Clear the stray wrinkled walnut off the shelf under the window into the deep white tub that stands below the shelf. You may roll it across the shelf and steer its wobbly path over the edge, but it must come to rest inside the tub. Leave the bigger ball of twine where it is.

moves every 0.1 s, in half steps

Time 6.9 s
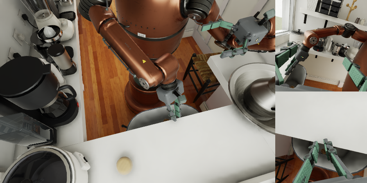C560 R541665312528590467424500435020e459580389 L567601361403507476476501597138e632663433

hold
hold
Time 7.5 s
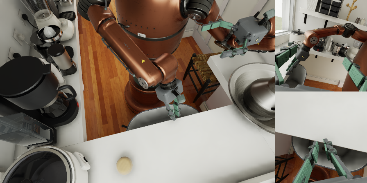C560 R540665313528591468424500435020e459580390 L567601360403507476476501597138e632663433

hold
hold
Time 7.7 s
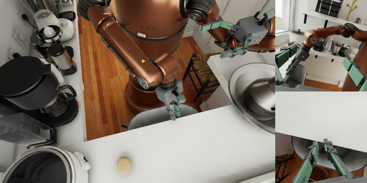C560 R540665313528591468424500435020e459580390 L567601360403507476476501597138e632663433

R497476510500500500540
R495452520500500500540
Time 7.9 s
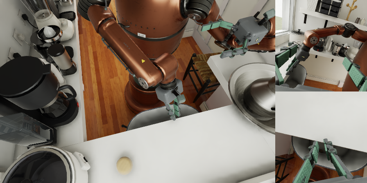C560 R540664313528591468424500435020e459579390 L567601360403507476476501597138e632663433

R492420531500500500540
R490402543500500500540
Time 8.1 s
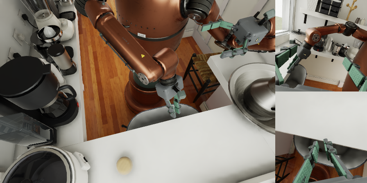C560 R539660315528591468424500435020e457575391 L567601360403507476476501597138e632663433

R487390547500500500540
R487388547500500500540
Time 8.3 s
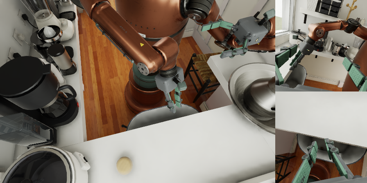C560 R538652318527591468424500435027e454567393 L567601360403507476476501597138e632663433

R490400541502500500540e478424527
R491420533502500500540
